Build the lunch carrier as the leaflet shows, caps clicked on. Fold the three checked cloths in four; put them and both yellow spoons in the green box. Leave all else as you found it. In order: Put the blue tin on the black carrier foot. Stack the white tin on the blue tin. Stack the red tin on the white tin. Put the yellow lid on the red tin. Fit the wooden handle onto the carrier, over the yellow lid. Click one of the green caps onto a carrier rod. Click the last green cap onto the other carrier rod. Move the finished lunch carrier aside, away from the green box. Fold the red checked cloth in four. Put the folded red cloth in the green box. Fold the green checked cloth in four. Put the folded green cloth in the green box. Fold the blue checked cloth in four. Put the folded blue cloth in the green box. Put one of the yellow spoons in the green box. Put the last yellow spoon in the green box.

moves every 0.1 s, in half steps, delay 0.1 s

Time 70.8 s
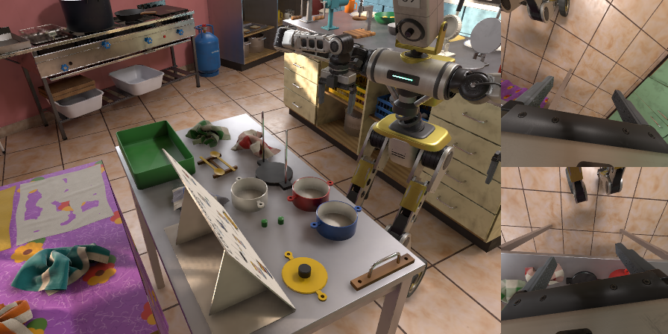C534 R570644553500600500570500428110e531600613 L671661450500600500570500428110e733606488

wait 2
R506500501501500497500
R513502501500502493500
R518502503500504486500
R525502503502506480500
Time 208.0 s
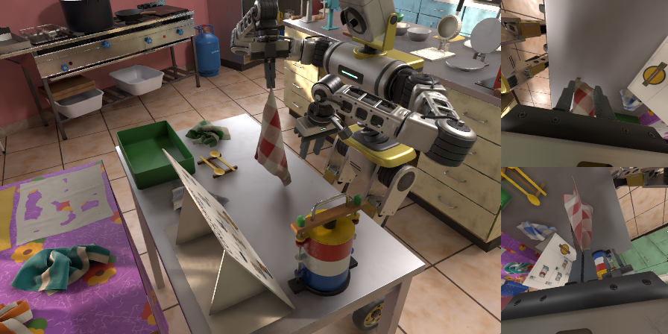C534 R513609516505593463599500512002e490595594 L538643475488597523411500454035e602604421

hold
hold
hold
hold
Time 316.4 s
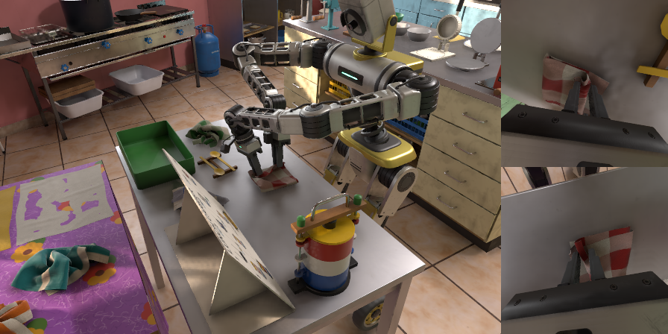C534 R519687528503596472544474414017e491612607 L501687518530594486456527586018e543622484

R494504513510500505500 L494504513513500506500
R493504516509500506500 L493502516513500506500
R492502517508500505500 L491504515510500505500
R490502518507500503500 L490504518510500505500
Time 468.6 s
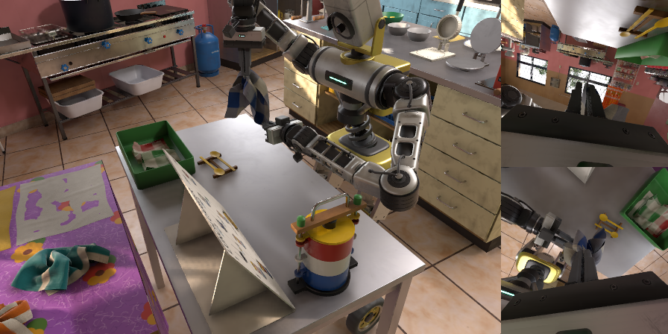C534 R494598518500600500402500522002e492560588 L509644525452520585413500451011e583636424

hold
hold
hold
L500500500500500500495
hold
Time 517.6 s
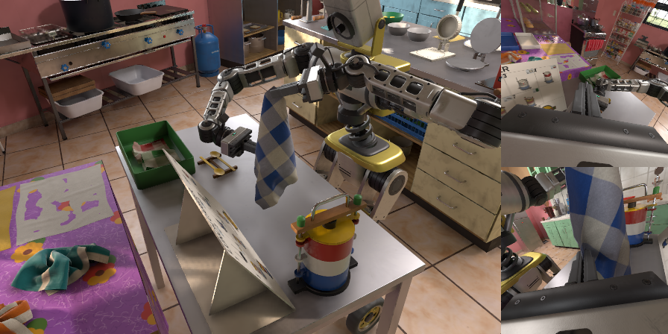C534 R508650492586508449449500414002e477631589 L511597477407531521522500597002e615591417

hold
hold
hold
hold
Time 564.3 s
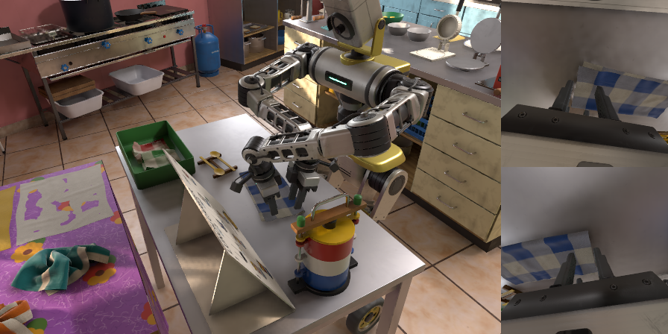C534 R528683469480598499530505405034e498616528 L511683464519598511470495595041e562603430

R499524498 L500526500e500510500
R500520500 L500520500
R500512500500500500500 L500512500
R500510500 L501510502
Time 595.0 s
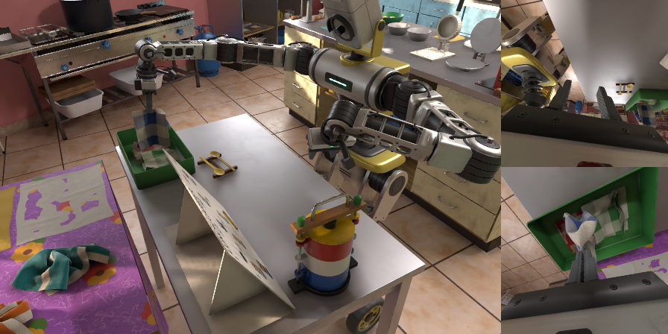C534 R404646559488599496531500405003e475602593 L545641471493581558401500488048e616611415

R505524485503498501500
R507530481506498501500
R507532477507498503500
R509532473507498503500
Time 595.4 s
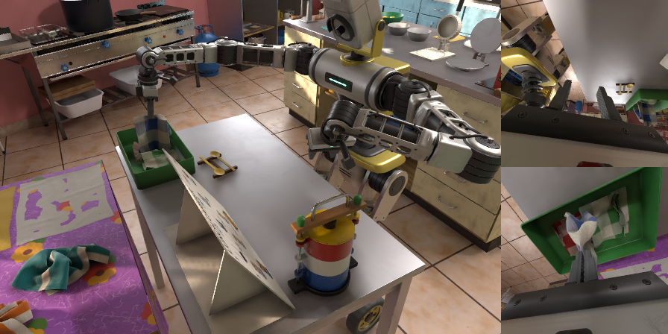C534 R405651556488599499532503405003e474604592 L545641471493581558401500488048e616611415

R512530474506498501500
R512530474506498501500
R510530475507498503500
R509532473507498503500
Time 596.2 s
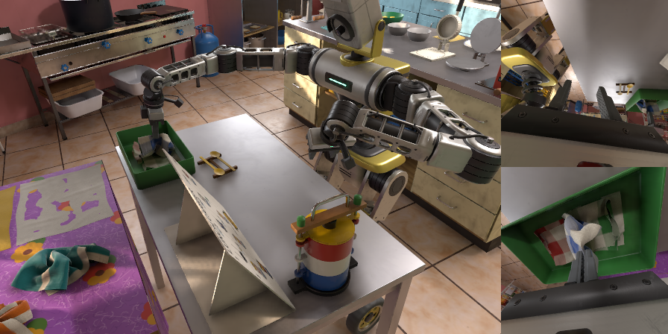C534 R410664544484598509535514407003e474609586 L545641471493581558401500488048e616611415

R511528472508498505500
R511530472509498504500
R512530474509500504500
R512528474509498504500
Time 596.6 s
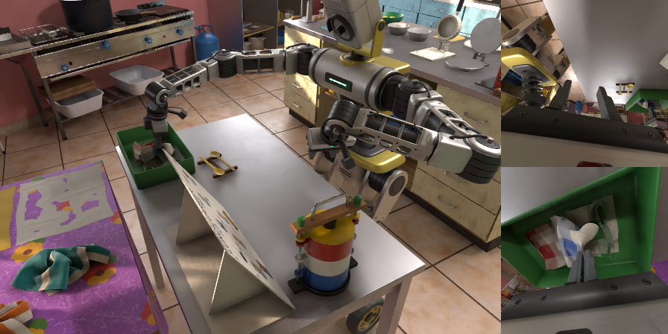C534 R412671538481597514536520409003e474612581 L545641471493581558401500488048e616611415

R512526474509498504500
R510524475509498504500
R510524478508498505500
R509522480508498505500
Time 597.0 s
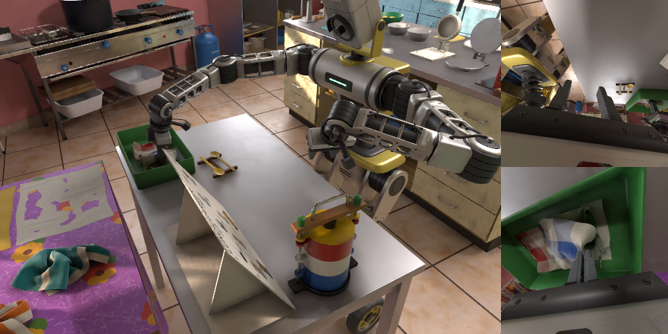C534 R414677532479595521536528411003e474614574 L545641471493581558401500488048e616611415

R507520481507498503500
R505514485506500501500
R504508491504500502500
R502504496
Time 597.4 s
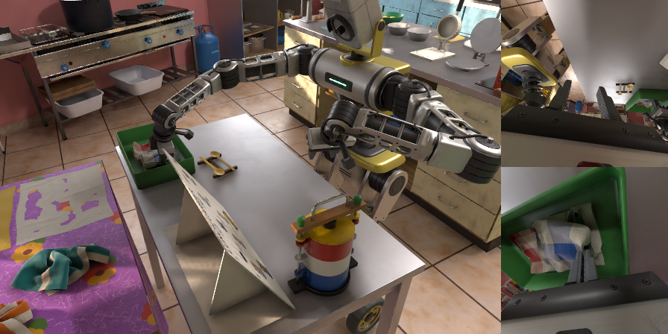C534 R416681528476594525536533413003e475616568 L545641471493581558401500488048e616611415

hold
hold
hold
R500500500502500499500
R500500500502500499507
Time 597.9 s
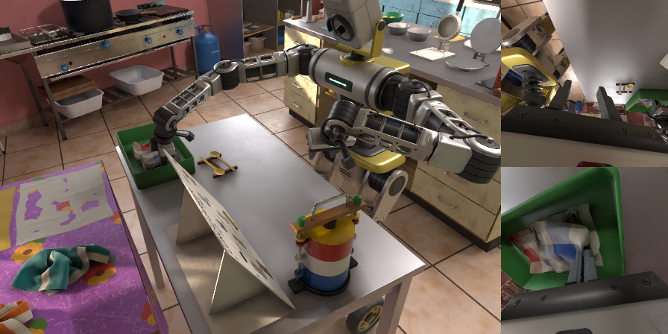C534 R416681528475593526536534413003e475617568 L545641471493581558401500488048e616611415

hold
R500502500500500500506
R501502497
R502502496496498498503
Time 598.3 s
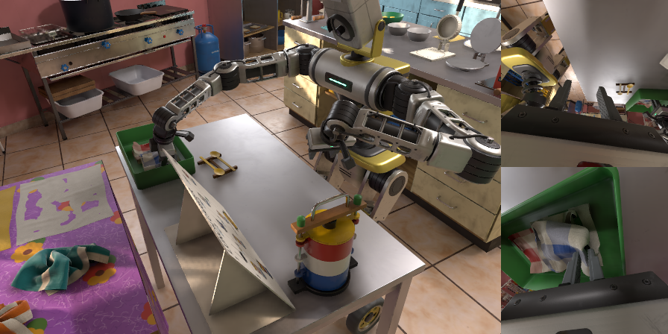C534 R416682528476593527536534413015e475617567 L545641471493581558401500488048e616611415

R503500493490498495500
R504498491484500493500
R506496487478502490500
R506492487475502490500
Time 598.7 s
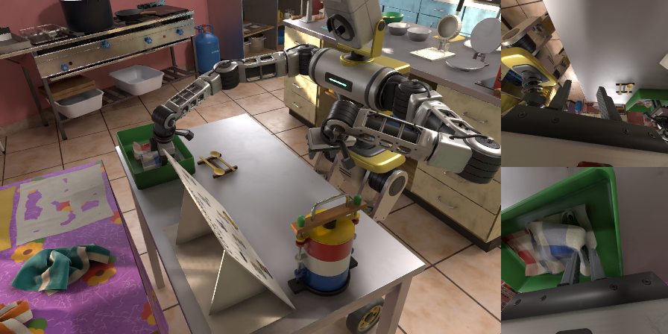C534 R417682526479596520538527412018e475617569 L545641471493581558401500488048e616611415

R505482490478502490500
R507472493483504492500
R508464495489508493500
R510458501491512494503
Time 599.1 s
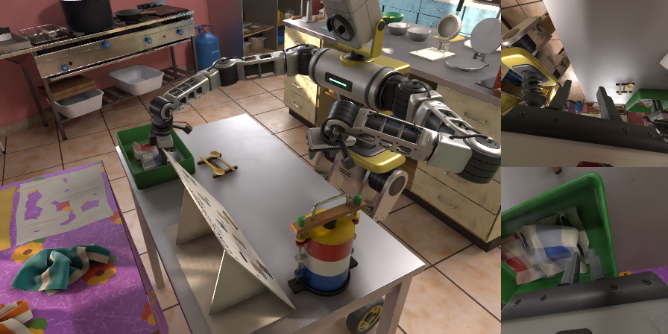C534 R418678524485599504537510408018e474616575 L545641471493581558401500488048e616611415

R514452503492520495500
R520450506494528494500
R525452506496532493500
R529458508496534490500
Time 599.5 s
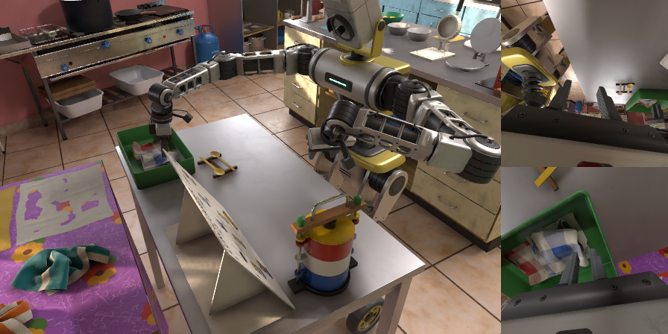C534 R421668524490599500523503403021e474611579 L545641471493581558401500488048e616611415

R530468510496534490500e499480522 Le502500499
R532480510497534492503
R534490509499534491500
R537494510499534491500
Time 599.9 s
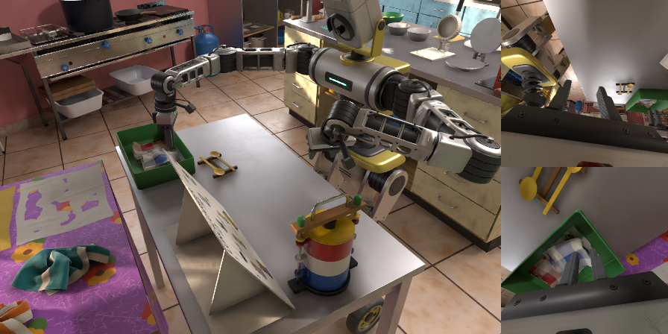C534 R428660526496600499498499400024e474608584 L545641471493581558401500488048e616611415

R537496510499534491500
R535494511499534491500
R535496511499534491500
R537498510496534490500
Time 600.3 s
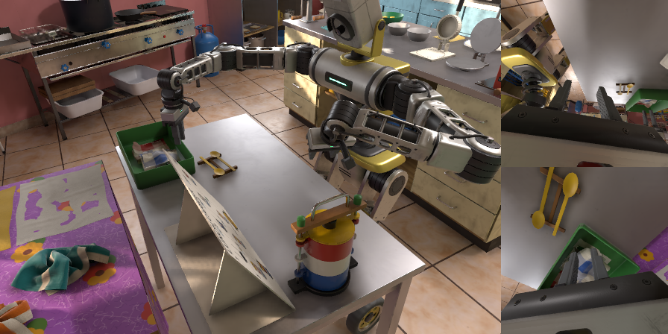C534 R436659529502600499472500404024e474608590 L545641471493581558401500488048e616611415

R535504511496536490500
R534508509496536490500
R534514509495534492500
R532518510494534494500
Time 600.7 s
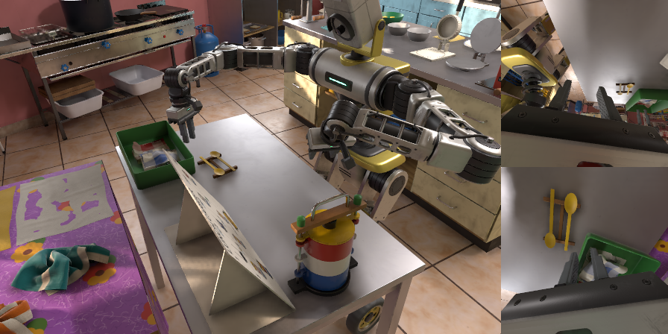C534 R444660531508600495447500415024e475609596 L545641471493581558401500488048e616611415

R533520512493534493500
R532520510493534493500
R531520511495532492500
R527516509496528493500
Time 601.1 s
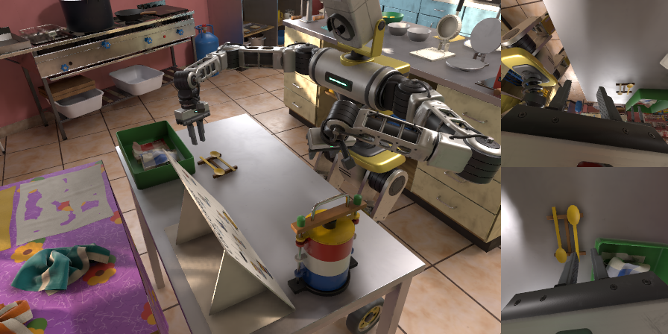C534 R451664533510599488427499431024e477611604 L545641471493581558401500488048e616611415

R520512506497522495500
R514508503498514497500
R508504502499506498500
hold
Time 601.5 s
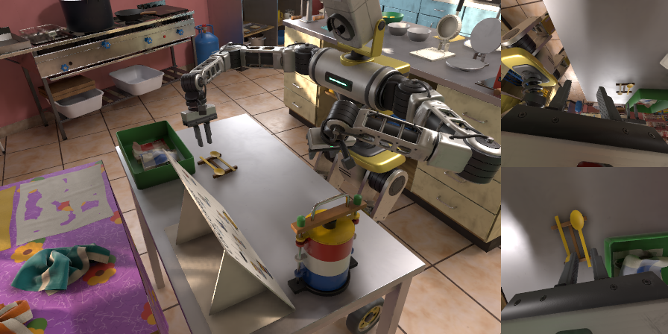C534 R456667534512598484417501445024e478613609 L545641471493581558401500488048e616611415

hold
hold
R502510499497500499500
R503522498493498497500
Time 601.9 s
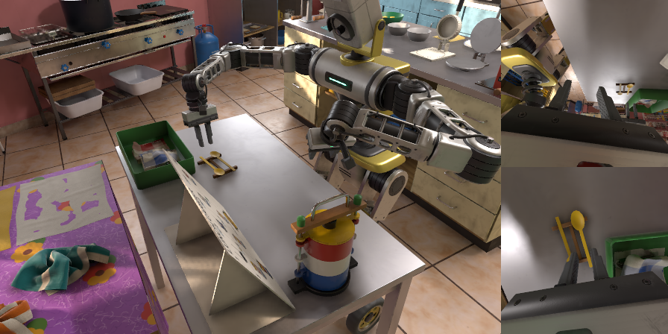C534 R456667534512598483416501445024e479613610 L545641471493581558401500488048e616611415

R505536497491496494500
R506546494489496493500
R507552493489496493500
R508550495489498493500
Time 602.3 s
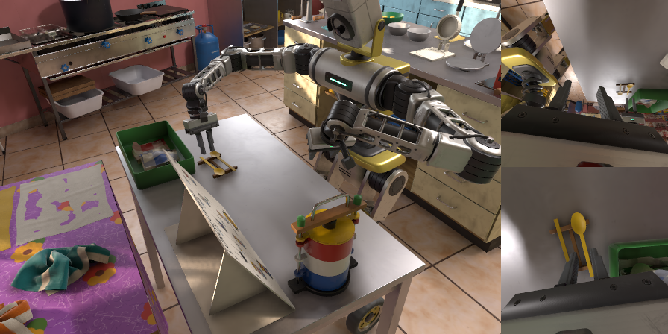C534 R457676533517596476418500443024e479616611 L545641471493581558401500488048e616611415

R506544494492498495500
R504536495496498498497
R504530495e499506494
R503526498500500500496e499500498
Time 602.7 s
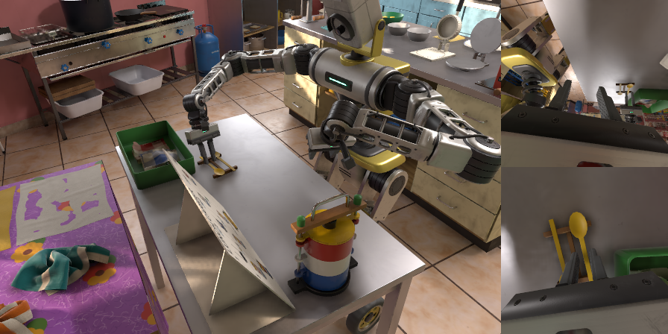C534 R459685532520594472419500442021e480621611 L545641471493581558401500488048e616611415

R502518496
R501512497
hold
hold
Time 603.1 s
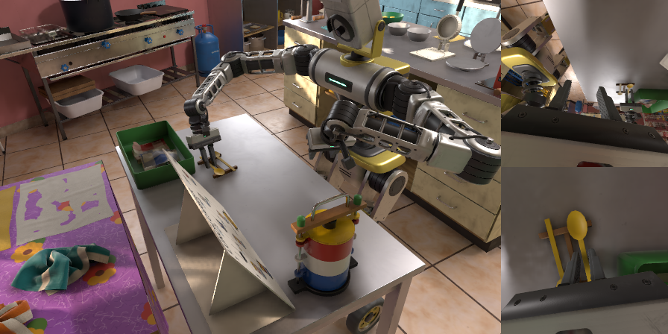C534 R459688531520594472419500442017e479621610 L545641470493581558401500488048e616611415

R500500500500500500493
hold
R500500500500500500495
R500500500500500500497
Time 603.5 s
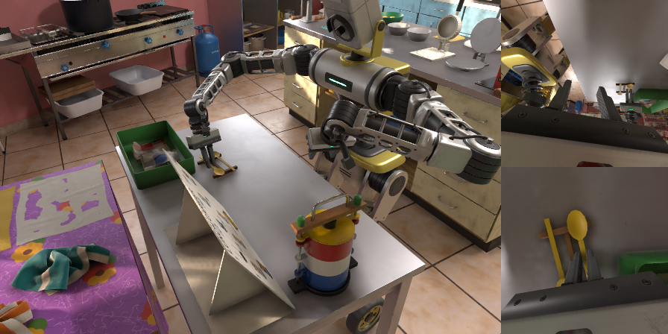C534 R459688531520594472419500442009e479621610 L545641471493581558401500488048e616611415

hold
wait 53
R500494500
R501484502
R501472502
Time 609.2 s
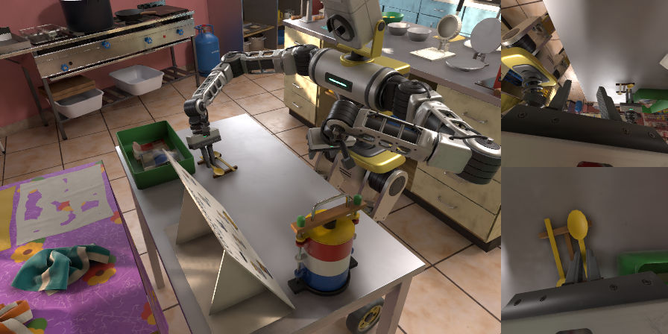C534 R459688532520594472419500442009e479621610 L545641471493581558401500488048e616611415

R500462500498502501500
R497452502500506500500
R493444507500510500500
R485440510500516500500
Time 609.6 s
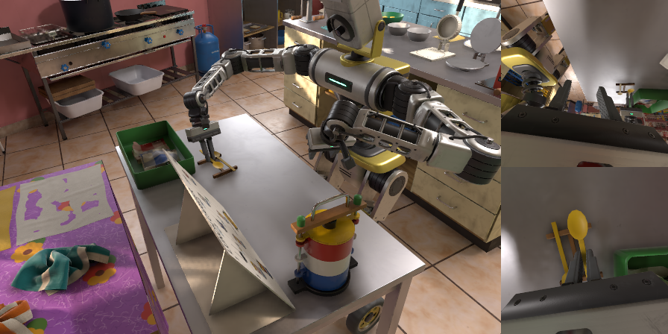C534 R459680532519594471417500444009e480619612 L545641471493581558401500488048e616611415

R478440514500520500500
R473450517500524500500
R467460516500528500500
R461474517500532500500
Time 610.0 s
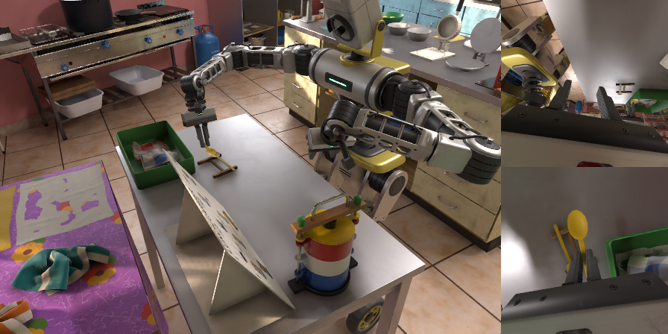C534 R455668535514594469410499456009e481614615 L545641471493581558401500488048e616611415

R455486519500534500500
R453492520500536500500
R453494520500536500500
R453494520500536500500
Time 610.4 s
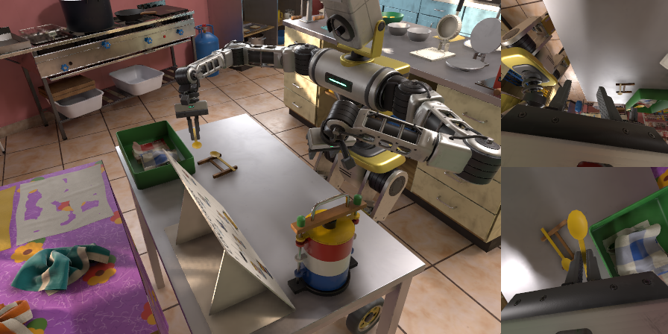C534 R445664539506594466402500481009e482613617 L545641471493581558401500488048e616611415

R453494520500536500500
R453494520500536500500
R453494520500536500500
R453494520500536500500
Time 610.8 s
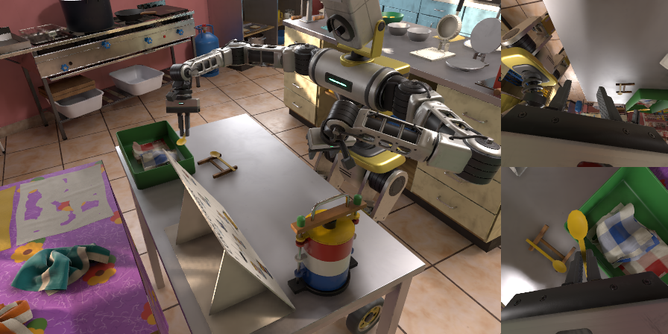C534 R435662544497594466400500508009e482613618 L545641471493581558401500488048e616611415

R453496520500536500500
R453500520500536500500
R454504521501536502500e497492495
R454508521501536502500
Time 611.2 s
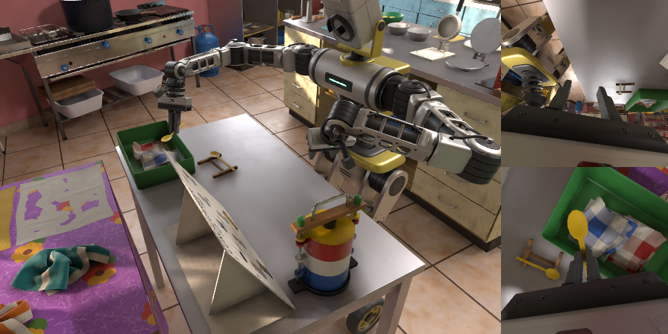C534 R425662548488594468406501535009e482612617 L545641471493581558401500488048e616611415

R454508521498536501500
R456510520500536500500
R456508520500536500500
R456508520500534500500
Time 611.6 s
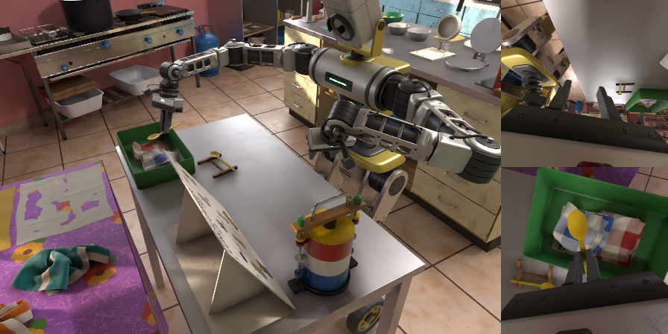C534 R415663553480594472420500559009e481612615 L545641471493581558401500488048e616611415

R457510522501534502500
R458512519501534502500
R459514521500534500500
R466522517500528500500
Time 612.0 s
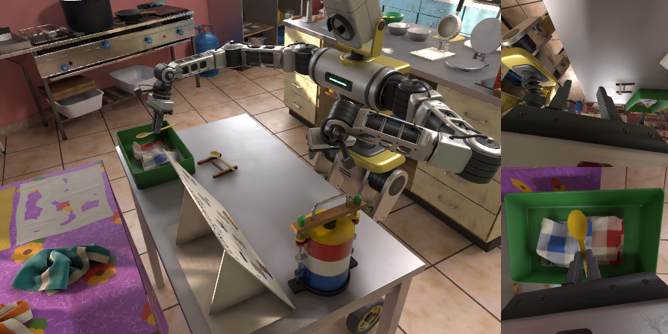C534 R406665558473594479438500578009e479612611 L545641471493581558401500488048e616611415

R473530514500520500500
R480534510500514500500
R485536507501510502500
R489530505501506502500
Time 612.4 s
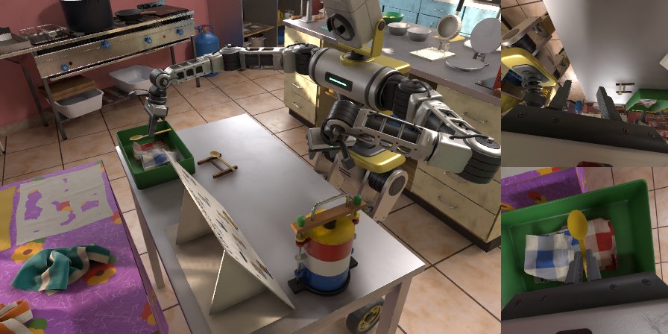C534 R399671561470594483452501588009e478615607 L545641471493581558401500488048e616611415

R492520503
hold
hold
hold
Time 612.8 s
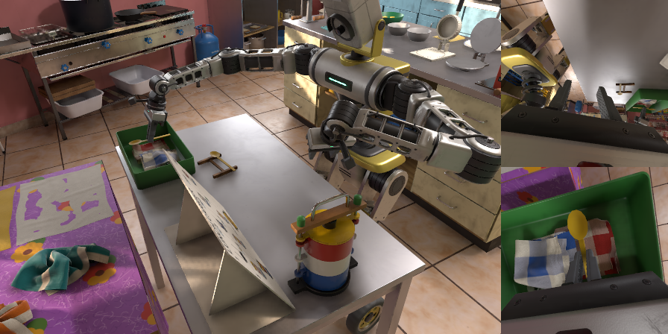C534 R398676562469594484454500589009e477616605 L545641471493581558401500488048e616611415

R500500500500502500500
hold
R498506501
R498512504
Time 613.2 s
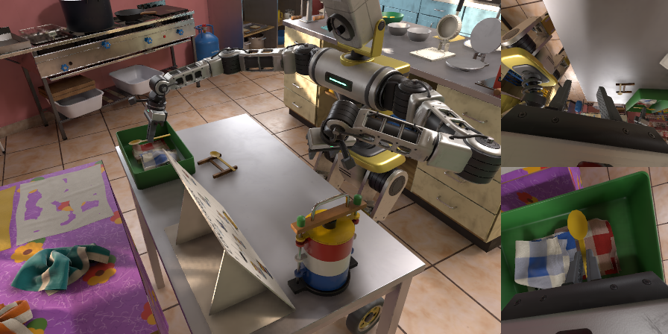C534 R398676561469594485455500589009e477616605 L545641471493581558401500488048e616611415

R494522506
R494528509
R495530508
R496526505
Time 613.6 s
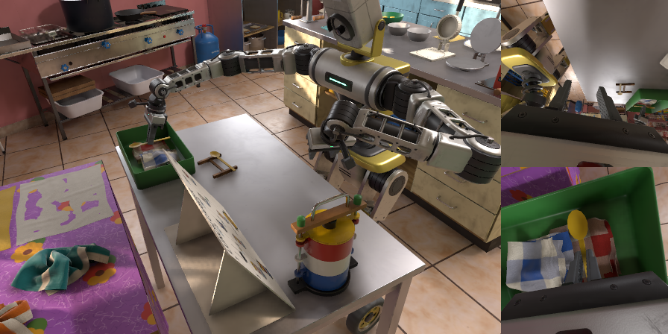C534 R397680563469594485455500589009e477618604 L545641471493581558401500488048e616611415

R498524501
R498520501500500500497
R498516501
R500510500499500498503
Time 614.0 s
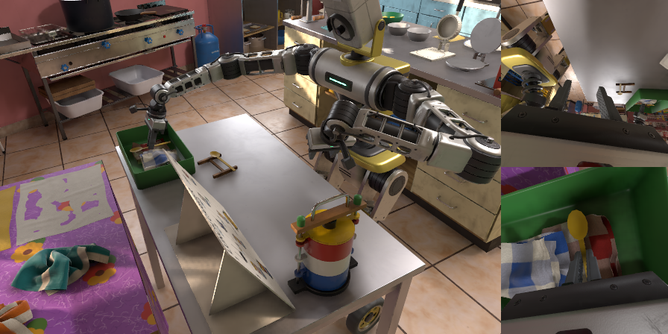C534 R396686563469594485455500589009e477621602 L545641471493581558401500488048e616611415

R500504500
R500502500500500500507
hold
R500500500500500500503
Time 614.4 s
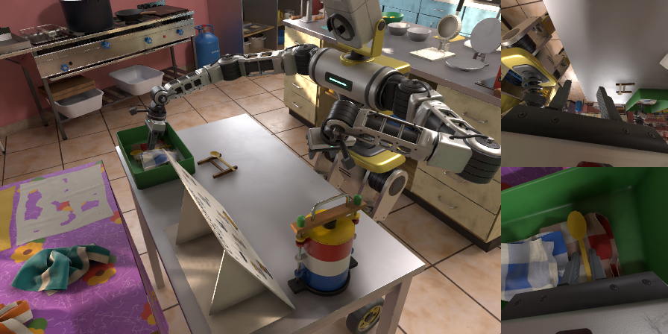C534 R396687563470594484455501589019e477621602 L545641471493581558401500488048e616611415

hold
hold
hold
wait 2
R503492501
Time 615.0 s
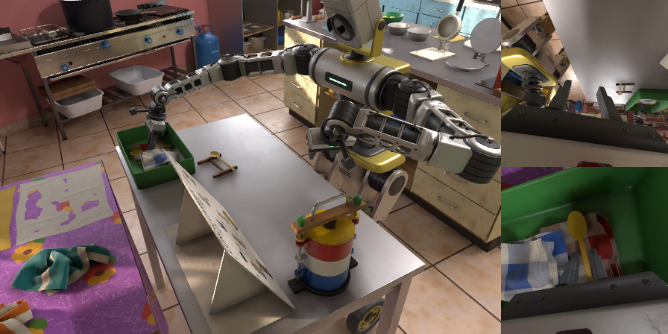C534 R396687563470594484455501589022e477621602 L545641471493581558401500488048e616611415

R504484502
R507472503501500502500
R509462504501498502500
R516450499500490500500
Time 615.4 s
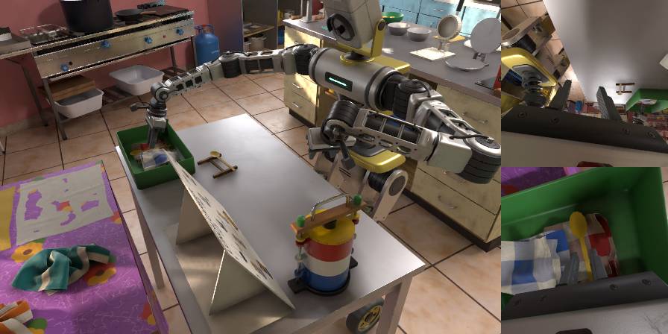C534 R397683564469594484455500589022e477620604 L545641471493581558401500488048e616611415

R521444496500484500500
R529442494500478500500
R536442489500472500500
R541452486500470500500
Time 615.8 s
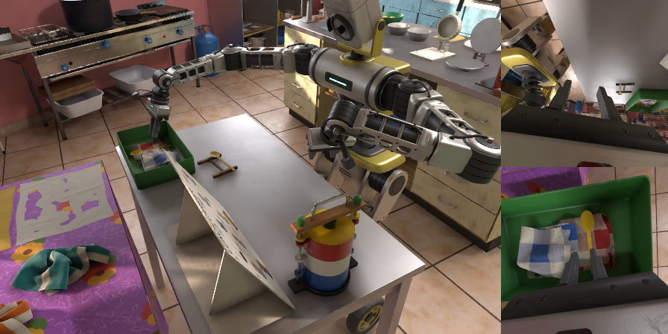C534 R403670563471594481443500582022e479615611 L545641471493581558401500488048e616611415

R545468486500468500500
R548482486501464497500
R552490484501464497500
R553494483500464500500
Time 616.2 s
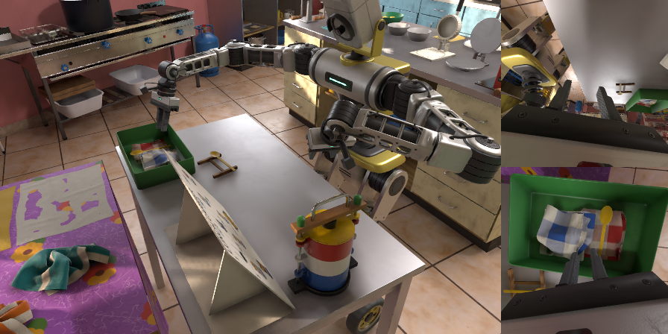C534 R413664559477594474424499565022e482613617 L545641471493581558401500488048e616611415

R554494485500464500500e513492525
R553494486500464500500
R552494484499464498500
R553494486499464498500
